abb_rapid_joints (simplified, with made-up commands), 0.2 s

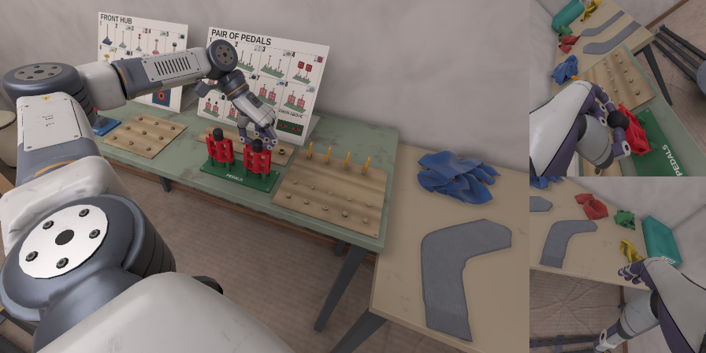R joints 62 101 -41 120 -89 71 -156, 423 -443 254, 0 0 -100, 100 0 0, 96, tips 15 -12 123, 21 106 124, 4 106 125, -13 107 122, -28 104 102. L joints 94 86 -98 89 128 -74 -69, 442 456 106, -8 -5 -100, -41 91 -1, 11, tips 17 -31 104, 17 -68 106, 7 -45 63, -10 -43 56, -22 -41 51. Torso joints 677. Base. Head 47 46. Camera 102 57 534, 47 51 -72, 74 -68 0
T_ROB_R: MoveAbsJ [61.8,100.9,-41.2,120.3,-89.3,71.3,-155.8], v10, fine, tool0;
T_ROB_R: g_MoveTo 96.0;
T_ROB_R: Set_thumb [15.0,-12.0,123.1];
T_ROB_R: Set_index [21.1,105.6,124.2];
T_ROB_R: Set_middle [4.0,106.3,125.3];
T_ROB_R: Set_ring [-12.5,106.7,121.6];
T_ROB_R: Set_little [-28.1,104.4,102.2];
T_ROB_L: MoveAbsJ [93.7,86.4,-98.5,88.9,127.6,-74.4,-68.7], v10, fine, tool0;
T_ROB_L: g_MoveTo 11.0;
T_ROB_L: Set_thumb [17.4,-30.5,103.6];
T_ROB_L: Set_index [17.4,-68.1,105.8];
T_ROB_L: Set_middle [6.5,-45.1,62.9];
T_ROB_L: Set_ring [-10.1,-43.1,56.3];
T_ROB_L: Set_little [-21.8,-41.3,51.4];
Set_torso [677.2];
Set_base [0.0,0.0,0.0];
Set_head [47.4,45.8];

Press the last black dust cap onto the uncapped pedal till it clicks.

T_ROB_R: MoveAbsJ [61.8,99.9,-40.5,120.1,-89.8,72.4,-155.4], v20, fine, tool0;
T_ROB_R: Set_thumb [14.9,-12.0,123.1];
T_ROB_L: MoveAbsJ [93.0,86.0,-99.1,88.2,127.6,-74.1,-69.4], v30, fine, tool0;
T_ROB_L: g_MoveTo 0.0;
T_ROB_L: Set_thumb [21.4,-59.5,87.7];
T_ROB_L: Set_index [24.4,-34.9,86.0];
T_ROB_L: Set_middle [6.6,-45.5,62.4];
T_ROB_L: Set_ring [-9.9,-42.5,56.5];
T_ROB_L: Set_little [-20.6,-41.5,51.7];
Set_torso [676.2];
